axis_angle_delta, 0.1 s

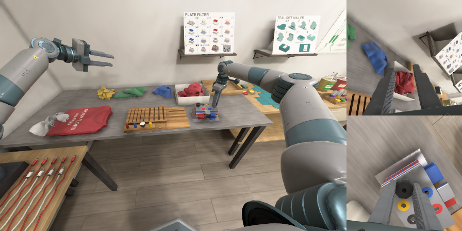R 699 -536 120, 0 0 -100, -50 86 0, 31. L 906 91 416, 57 -74 -35, -3 -45 89, 34. Base. Head -18 41. Camera 137 -28 610, 72 -24 -66, -31 -95 0

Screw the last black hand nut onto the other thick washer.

right position: 0.0 0.0 -0.1; rotation: 0.07 0.07 -1.00 0.8; gripper: 2.0
left position: 0.0 0.0 0.0
base: 0.0 0.0 0.0
